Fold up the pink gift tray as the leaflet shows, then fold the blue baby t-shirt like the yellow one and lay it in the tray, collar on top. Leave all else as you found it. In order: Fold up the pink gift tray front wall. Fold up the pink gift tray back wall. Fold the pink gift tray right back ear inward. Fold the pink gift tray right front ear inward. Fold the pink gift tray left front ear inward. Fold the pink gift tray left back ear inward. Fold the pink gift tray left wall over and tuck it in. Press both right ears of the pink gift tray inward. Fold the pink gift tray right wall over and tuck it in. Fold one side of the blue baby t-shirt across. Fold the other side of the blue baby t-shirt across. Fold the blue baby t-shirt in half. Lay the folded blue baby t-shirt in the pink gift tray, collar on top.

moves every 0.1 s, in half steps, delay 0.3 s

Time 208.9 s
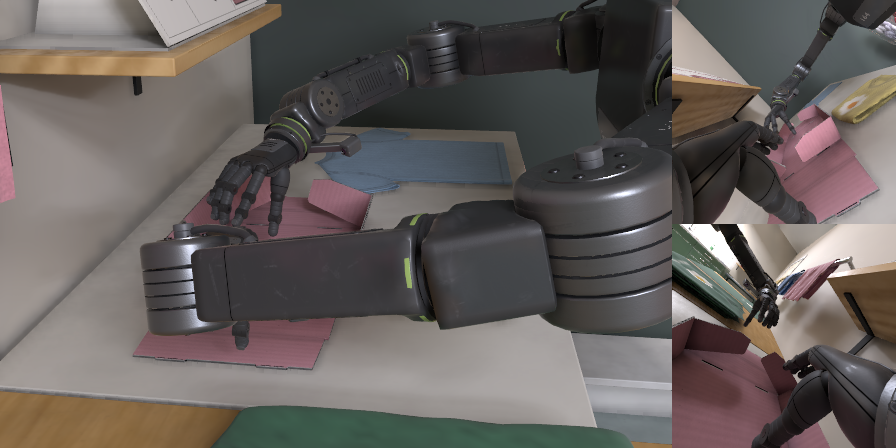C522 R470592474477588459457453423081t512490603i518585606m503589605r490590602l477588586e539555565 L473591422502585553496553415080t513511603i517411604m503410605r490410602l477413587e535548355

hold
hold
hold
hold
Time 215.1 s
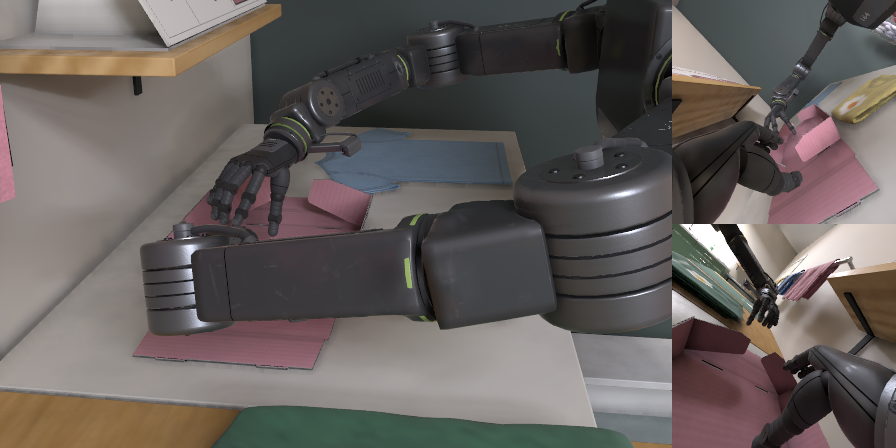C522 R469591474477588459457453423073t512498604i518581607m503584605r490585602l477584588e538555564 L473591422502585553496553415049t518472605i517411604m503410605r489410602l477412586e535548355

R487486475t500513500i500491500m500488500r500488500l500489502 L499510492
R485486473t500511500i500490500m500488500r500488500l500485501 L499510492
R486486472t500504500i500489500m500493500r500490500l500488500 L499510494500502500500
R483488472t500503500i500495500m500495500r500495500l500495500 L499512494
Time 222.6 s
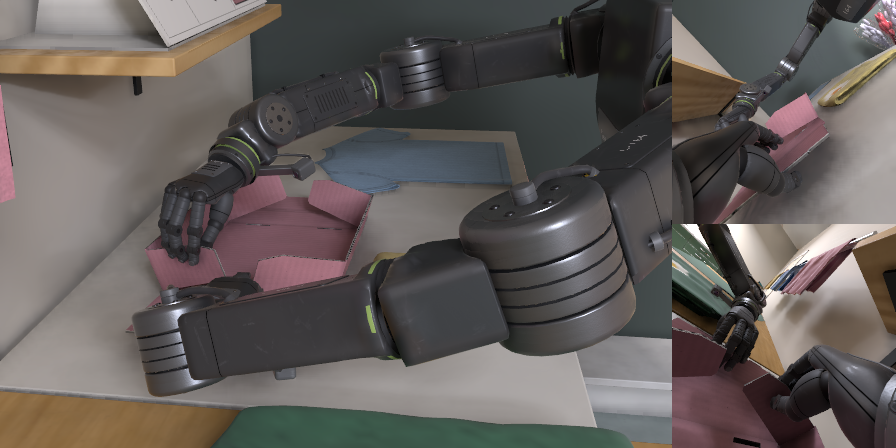C522 R455593450477588460456453423001t512530604i518543605m503544604r490546602l476541592e527558538 L472606427506584554491554417049t517472604i517411604m503410605r489410602l477412586e530555362

Lt500492498
Lt500492498
R503498502 Lt500494499
Rt503512496i499495498m501498499r500498499 Lt500499501
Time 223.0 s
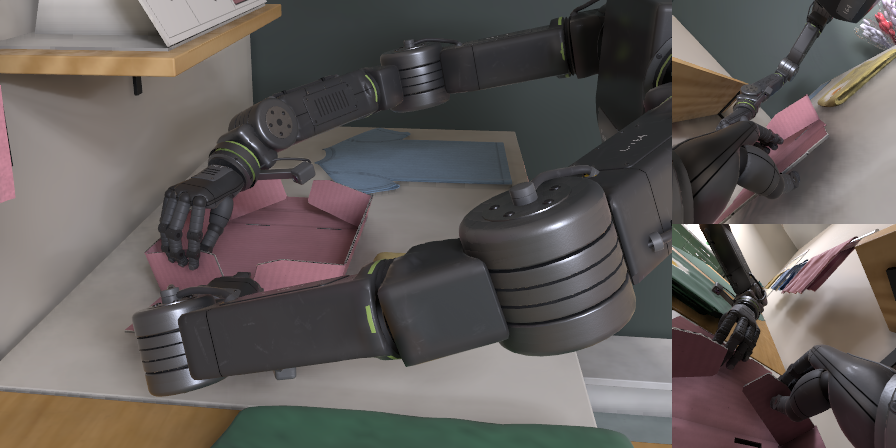C522 R455593450477588460456453423001t512530604i518543605m503544604r490546602l476541592e527559538 L472606427506584554490554417045t515468603i517411604m503410605r489410602l477412586e530555362

Rt501503500i500499500m500499500r500499500 Lt500505502
Rt500499500i500501500m500501500r500501500l500501500 Lt499510503
Rt500499500m499502500r500502500l500502500 Lt499513503
Rt500499499i500501499m500503499r500503500l500503500 Lt499510501
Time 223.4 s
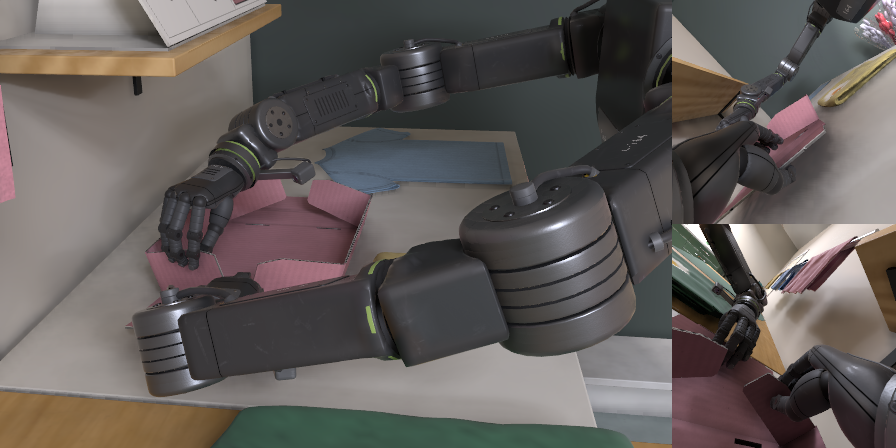C522 R455593450477588460456453423002t512529604i518544605m503544604r489546602l476541592e527559538 L472606427506584554491554417041t515465603i517411604m503410605r489410602l477412586e530555362

Rt500498500i500502500m500503500r500503500l500503500 Lt500507500
Rt500494499i500511500m500508500r500507500l500509500 Lt500506500
Rt501490500i500513500m500511501r500511500l500517500 Lt501502500
Rt501494500m500510501r500508500l500514500 Lt501496499
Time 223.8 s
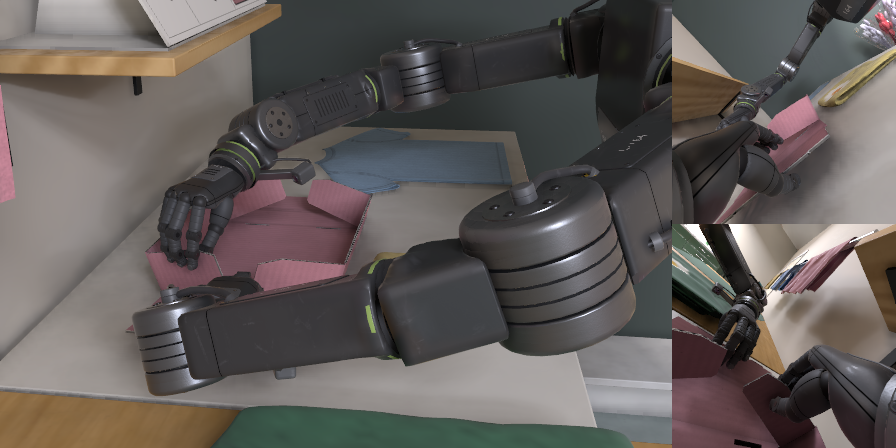C522 R455593450477588459456453423006t512527604i518545605m503546604r489548602l476543592e527559538 L472606427506584554490554417051t514474605i517411604m503410605r489410602l477412586e530555362

Rr500505500 Lt502491498
Rl501504500 Lt502487497
Rm501501500 Lt502488497
Lt502494499
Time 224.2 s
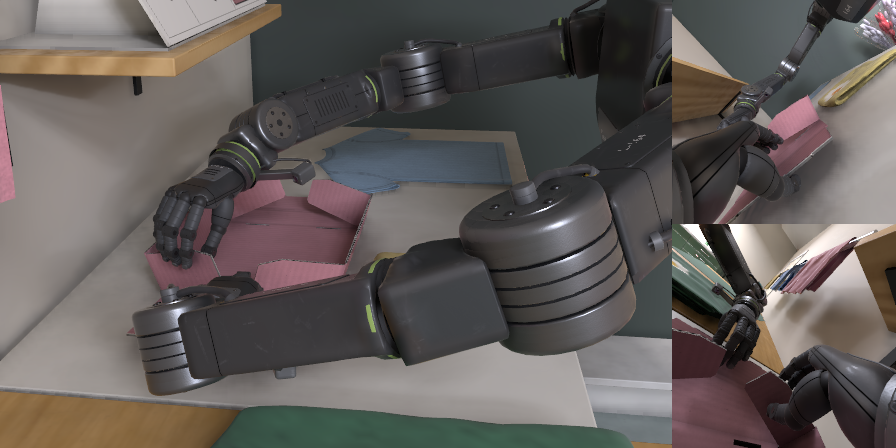C522 R455593450477588459456453423026t513519604i518558605m503558605r489558602l476558592e527559538 L472606427506584554491554417049t515472603i517411604m503410605r489410602l477412586e530555362

Lt501502502
Lt500510504
Lt498516504
R503492502 Lt499510502
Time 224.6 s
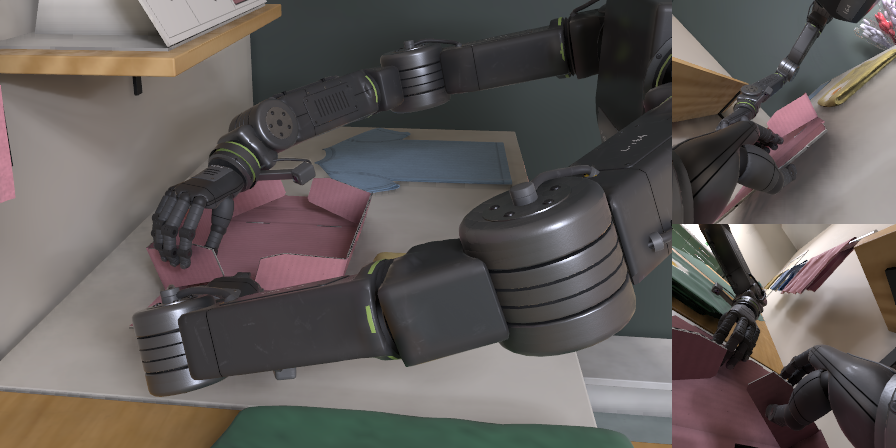C522 R455593450477588459456453423027t513520604i518559605m504559605r489559602l477560592e527559538 L472606427506584554491554417040t517463602i517411604m503410605r489410602l477412586e530555362

R503474502e496482502 Lt500502500
R505462504500498500500e493474502
R510466513503498500500
R519478527505496496500 Lt499501499
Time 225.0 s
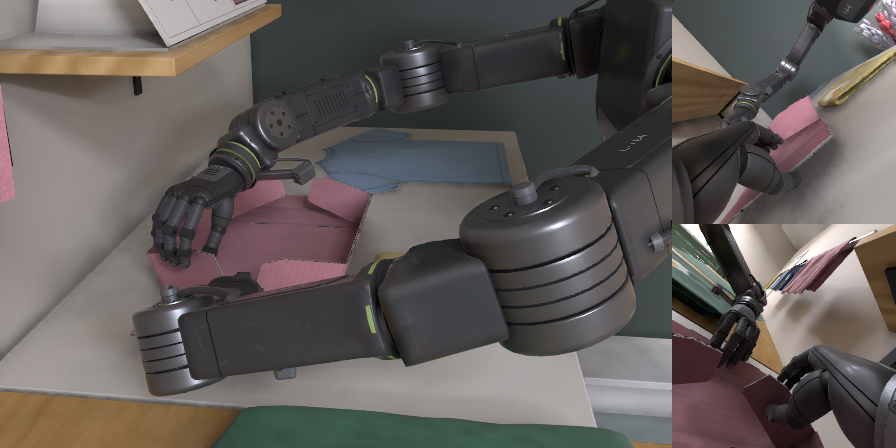C522 R455592450476588459456453423027t513520604i518559605m504559605r489559602l477560592e527558539 L472606427506584554491554417050t516473605i517411604m503410605r489410602l477412586e530555362

R534488548506494495500
R545496567509494494500
R550502573512492494500 Lt500496499
R550510573516492492500 Lt501493499
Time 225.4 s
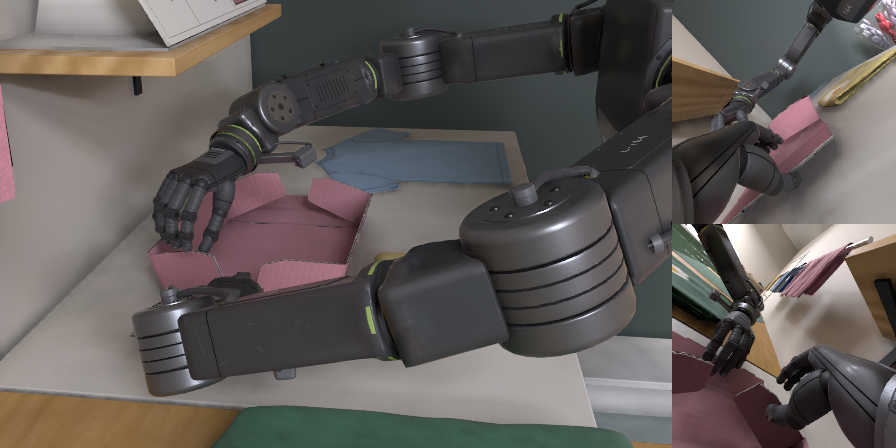C522 R456588453478589460457455422027t513520604i518559605m504559605r489559602l477560592e527554543 L472606427506584554491554417050t516473604i517411604m503410605r489410602l477412586e530555362

R551520569517492491500 Lt501492499
R550530566520490490500e522492544 Lt501492499
R549538565520490490500e523490543 Lt500496500
R546542565521490489500e521494536 Lt499500500
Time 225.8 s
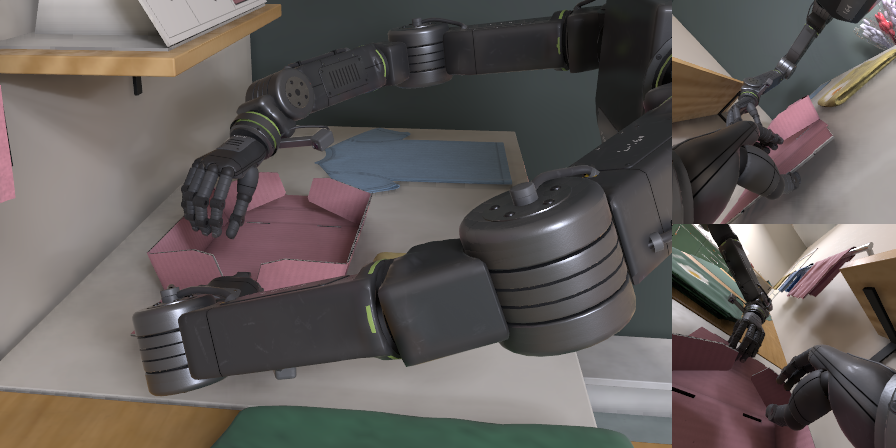C522 R464589465482592466459462417027t513520604i518559605m504559605r489559602l477560592e531552554 L472606427506584554491554417046t516470603i517411604m503410605r489410602l477412586e530555362

R543542563521492489500 Lt499505501
R540540560521492489500 Lt499507501
R538536556520492490500 Lt501506501
R534534551522494491500 Lt501503500
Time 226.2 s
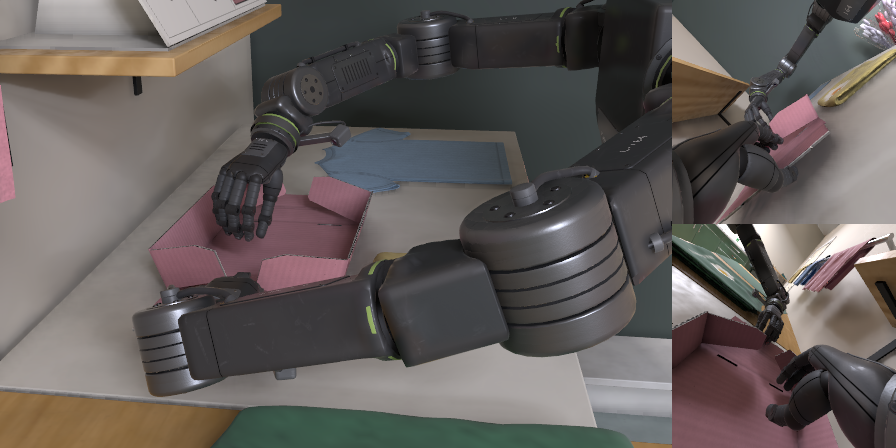C522 R471595475489596476461474412027t513520604i518559605m504559605r489559602l477560592e535550561 L472606427506584554491554417042t516465603i517411604m503410605r489410602l477412586e530555362

R530532546519494492500 Lt502500500
R523528540518496493500
R515526527
R510524513
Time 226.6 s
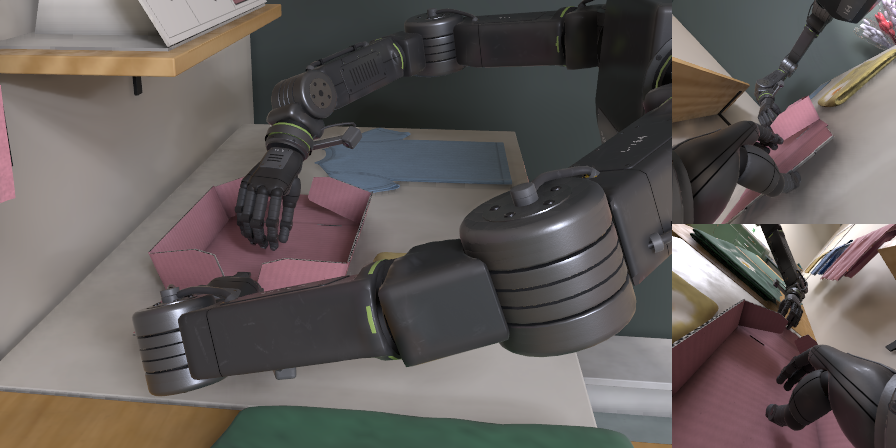C522 R477602485495599487464486408027t513520604i518559605m504559605r489559602l477560592e538550565 L472606427506584554491554417049t517472604i517411604m503410605r489410602l477412586e530555362

R505520504
R503516502 Lt499498500
Lt499496499
Lt499496498
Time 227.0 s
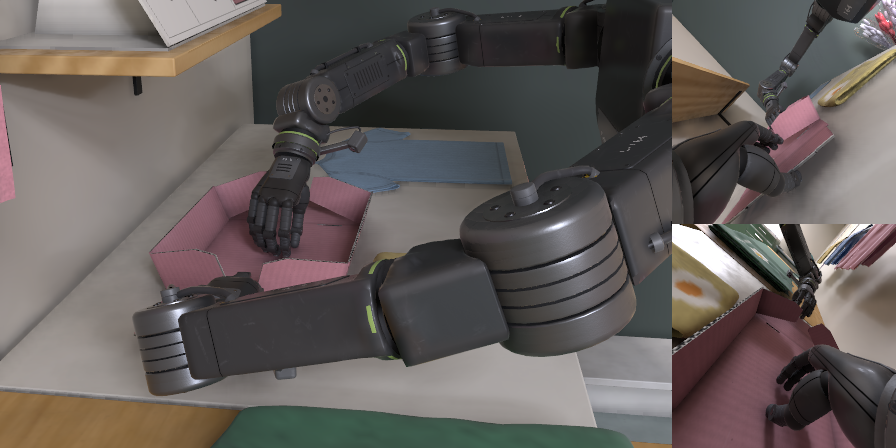C522 R480606489497600493465493407026t513520604i518559605m504559605r489559602l477560592e539550566 L472606427506584554491554417049t518472604i517411604m503410605r489410602l477412586e530555362

Lt499497499
Lt498498499
Rt500498501 Lt498498499
hold
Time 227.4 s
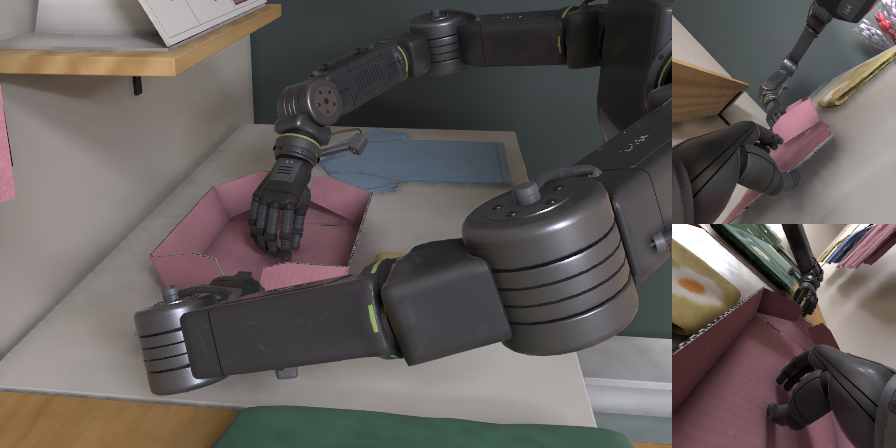C522 R480606489497600494465493407025t513521604i518559605m504559605r489559602l477560592e539550566 L472606427506584554490554417046t517469603i517411604m503410605r489410602l477412586e529555362

L503494510
L504488521
L505482526t499500500
Rt500497501 L505476524503500500500
L504470518506500499500t500500501
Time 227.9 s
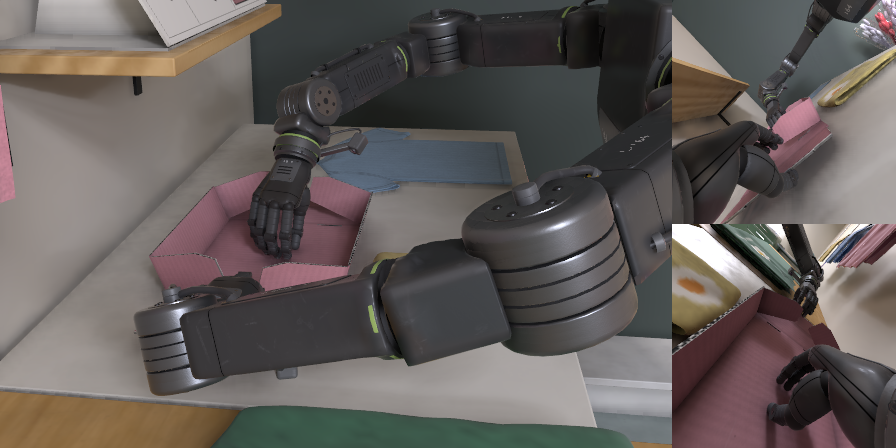C522 R480606489497600494465494407025t513521604i518559605m504559605r489559602l477560592e539550566 L473605428506584554490554417046t515469603i517411604m503410605r489410602l477412586e529555362

Rt500497502 L502466514506500499500t500498501
L502466511506500499500t501497501
L502466514506500499500t501495500
L502468517t502494498
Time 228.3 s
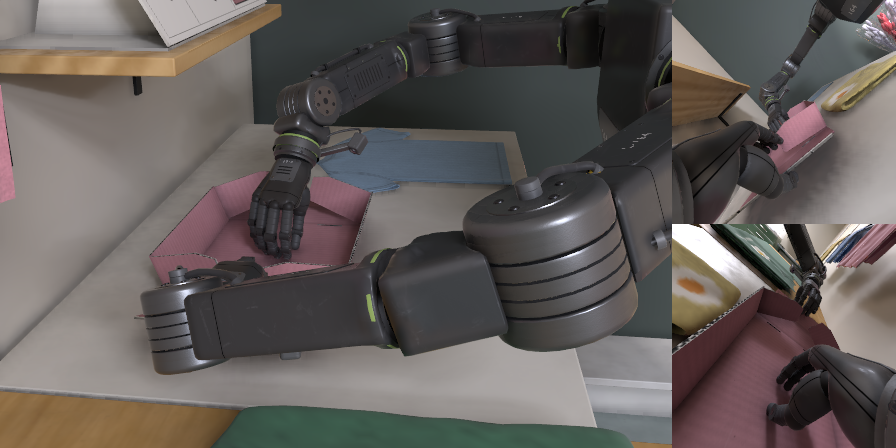C522 R480606489497600494465494407025t513521604i518559605m504559605r489559602l477560592e539550566 L473601431506583556491556418048t514471604i517411604m503410605r489410602l477412586e530554362

L504468518503500500500t501497499
Rt499496500 L504470521503500500500t501502500
L505472524t500504500
L505476529t500506500
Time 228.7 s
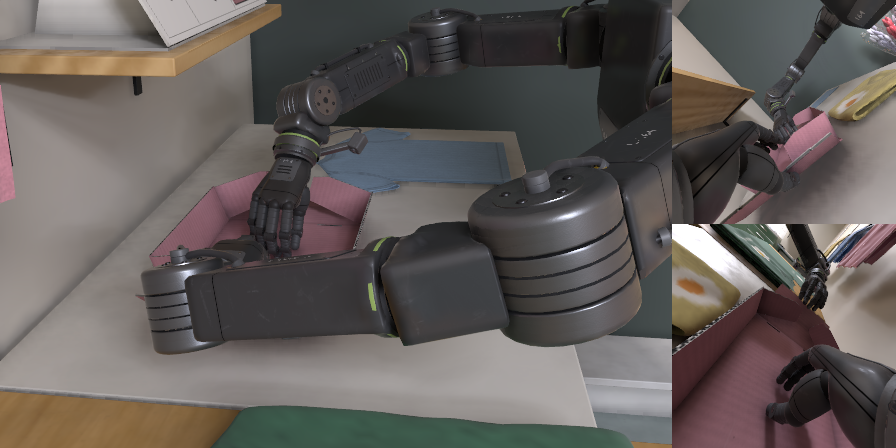C522 R480606489497600494465494407025t513521605i518559605m504559605r489559602l477560592e539550566 L473596434506581558491558419047t515470604i517411604m503410605r489410602l477412586e530552361

L506480532t500504500
L506484535497500500500t501499499
L507490538494502501500t501491499
L507494538492502501500t502485498
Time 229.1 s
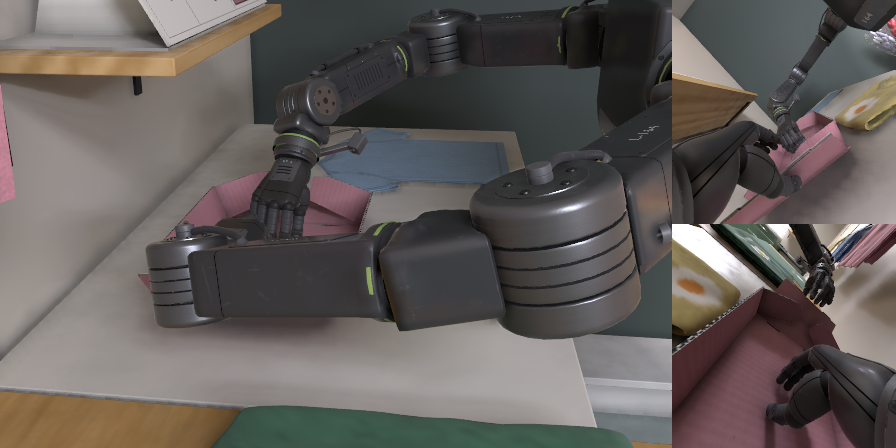C522 R480606489497600494465494407026t513520605i518559605m504559605r489559602l477560592e539550566 L474592437507581558491559420055t514479605i517411604m503410605r489410602l477412586e529551361

L507496538492504501500t502485497e482484517
Rt500496500 L505496536489504502500t502486497
L505498536486504502500t502487496
L507498538482502504500t502490497
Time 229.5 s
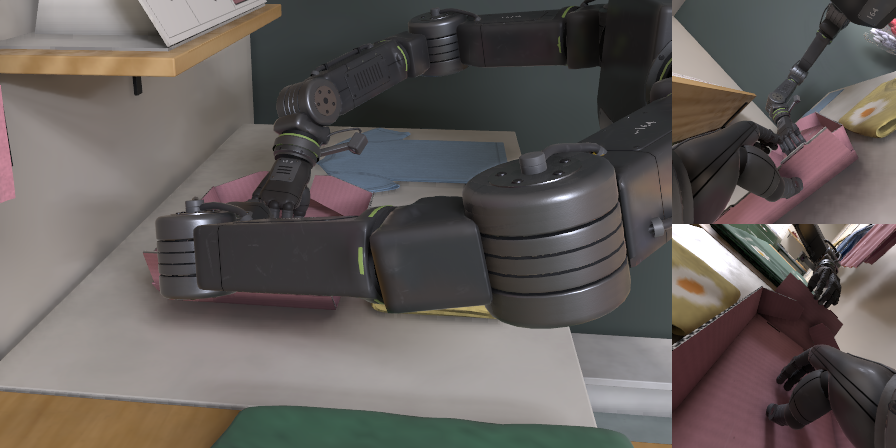C522 R480606489497600494465494407026t513520604i518559605m504559605r489559602l477560592e539550566 L475590442507583556490556418051t515474605i517410604m503410605r489410602l477412586e528550363

L508498536480502503500t501496498
Rt499496501 L508498536480502503500t500504501
Rt499496502 L506498535479502504500t499509502
L506500535478500503500t499510502
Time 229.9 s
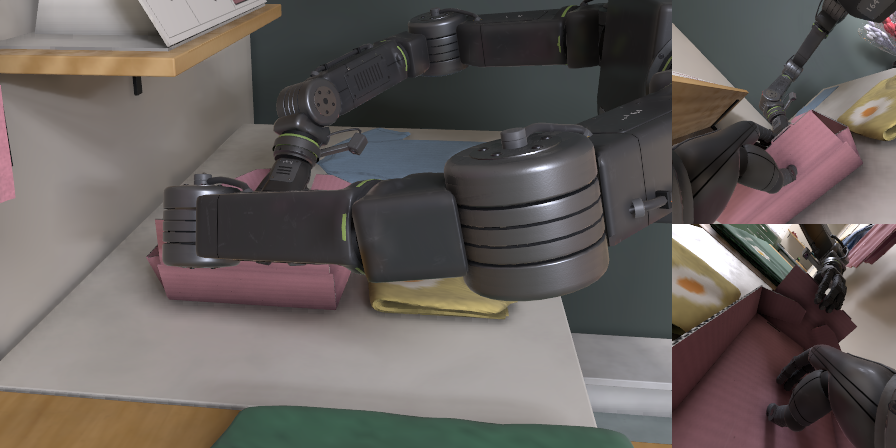C522 R480606489497600494465494407026t513520604i518559605m504559605r489559602l477560592e539550566 L476590448507588547488548413038t517461601i517410604m503410605r489410602l477412586e525546365

L506500535478500503500t499510501
Rt500495501 L506500535478500503500t499508501
L505500536478500503500t499502500
L504500528482500504500t500493499
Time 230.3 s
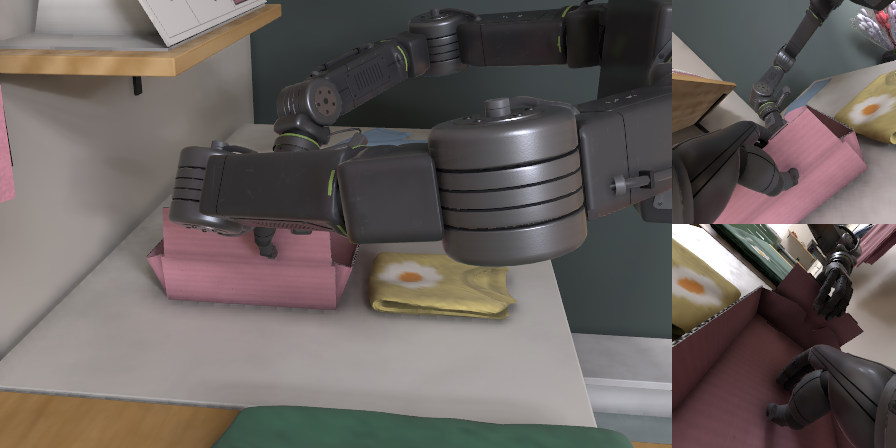C522 R480606489497600494465494407025t512521605i518559605m504559605r489559602l477560592e539550566 L477590454506593536486537408050t516473604i517410604m503410605r489410602l477412586e522542369

Lt500489498
hold
hold
hold
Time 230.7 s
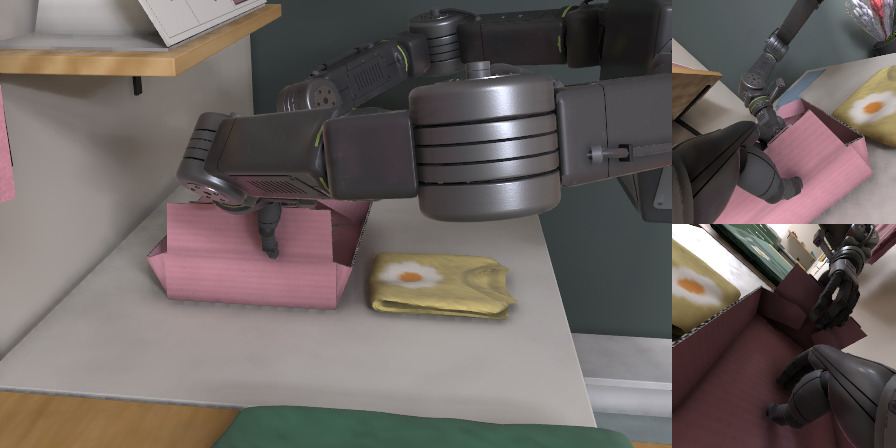C522 R480606489497600494465494407026t513520604i518559605m504559605r489559602l477560592e539550566 L477590458504597526486526405053t516476604i517410604m503410605r489410602l477412586e519537373

Rt499495501
hold
hold
hold
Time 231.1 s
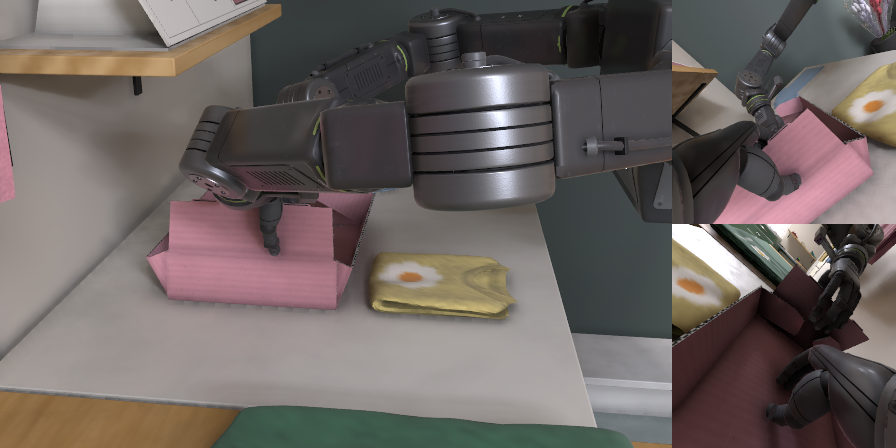C522 R480606489497600494465494407026t513520604i518559605m504559605r489559602l477560592e539550566 L477590458504597525486526404051t515474604i517410604m503410605r489410602l477412586e519537373

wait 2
Rt500495501
L500498500503500500500
L497496485511498498500
L494496465522498497500
L492496451528498496500
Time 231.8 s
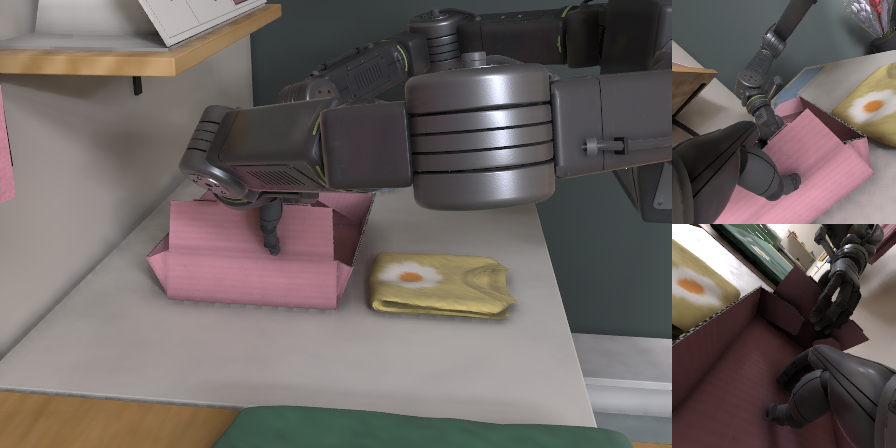C522 R480606489497600494465494407026t513520604i518559605m504559605r489559602l477560592e539550566 L477590458504597526486526404050t515474604i517410604m503410605r489410602l477412586e519537373

Rt499494501 L492496444531498496500t500495499
L491494443528496496500t500495499
L491494443528494496500t500495499
Rt499494501 L492494441524494498500t501495499
